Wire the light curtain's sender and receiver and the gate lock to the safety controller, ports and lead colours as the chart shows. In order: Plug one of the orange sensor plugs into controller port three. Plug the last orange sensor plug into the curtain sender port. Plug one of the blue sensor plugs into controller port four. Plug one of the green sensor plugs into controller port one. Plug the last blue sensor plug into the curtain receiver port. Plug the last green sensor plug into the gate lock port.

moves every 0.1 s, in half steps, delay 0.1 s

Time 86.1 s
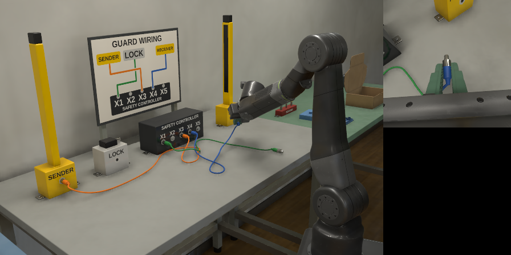C518 R543621641482568571597500525013e589536528

R526502562500476500500
R528502561500476500500
R528502561502474499500
R528504563501472497500
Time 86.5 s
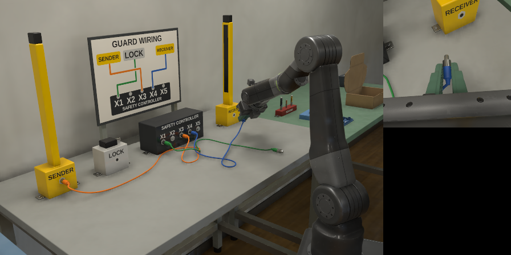C518 R550622657467567566590500544013e589539539

R530506571499468498500
R531508580500464500500
R525514577501466502500
R515520567501470502500
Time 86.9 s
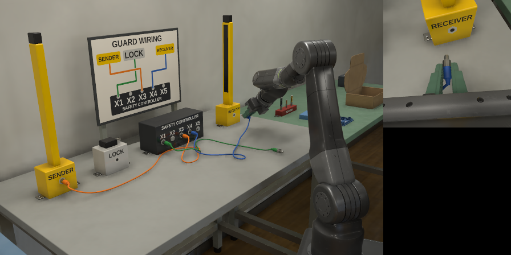C518 R556624672454568557578500562013e590543551

R502524547500476500500
R492524527500482500500
R491514511
hold
